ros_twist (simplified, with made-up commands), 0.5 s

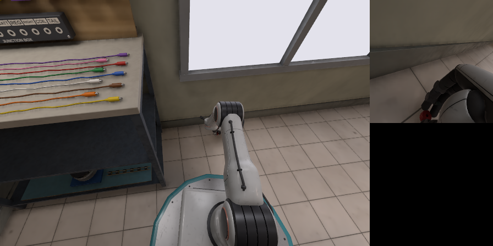R 743 -54 51, 2 -2 -100, 64 -76 3, 14, tips 21 45 177, 34 82 178, 9 80 179, -14 61 79, -31 60 72. Base. Head 5 52. Camera 17 163 1088, 61 5 -79, 9 -100 0

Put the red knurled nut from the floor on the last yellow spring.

twist: {linear: {x: -0.046, y: 0.002, z: 0.155}, angular: {x: -0.01, y: 0.00, z: 0.05}}
gripper: {position: 0.000}
thumb: {thumb_x: 0.000, thumb_y: 0.000, thumb_z: 0.000}
index: {index_x: 0.000, index_y: 0.000, index_z: 0.000}
middle: {middle_x: 0.000, middle_y: 0.000, middle_z: 0.000}
ring: {ring_x: 0.000, ring_y: 0.000, ring_z: 0.000}
little: {little_x: 0.000, little_y: 0.000, little_z: 0.000}
cmd_vel: {linear: {x: 0.000, y: 0.000}, angular: {z: 0.000}}
head: {pan: 0.00, tilt: 0.00}
